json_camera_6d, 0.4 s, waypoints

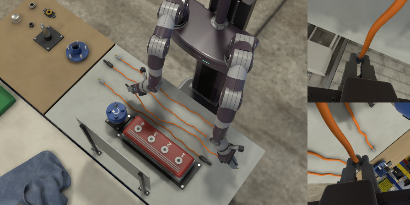R -125 -78 1944, -59 5 81, -77 27 -58, 15. L 410 319 1778, 49 69 53, 50 -72 48, 11. Base. Camera 1852, -1 -41 -91
{"right": {"position": [-0.125, -0.078, 1.944], "rotation": [0.246, 0.962, 0.116, -0.770, 0.267, -0.579], "gripper": 0.015}, "left": {"position": [0.410, 0.319, 1.778], "rotation": [-0.717, -0.030, 0.696, 0.498, -0.722, 0.481], "gripper": 0.011}, "base": [0.000, 0.000, 0.000]}

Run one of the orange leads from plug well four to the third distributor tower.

{"right": {"position": [-0.092, -0.050, 1.870], "rotation": [0.066, 0.935, -0.349, -0.813, -0.153, -0.562], "gripper": 0.000}, "left": {"position": [0.377, 0.268, 1.747], "rotation": [-0.864, 0.021, 0.503, 0.330, -0.730, 0.598], "gripper": 0.000}, "base": [0.000, 0.000, 0.000]}
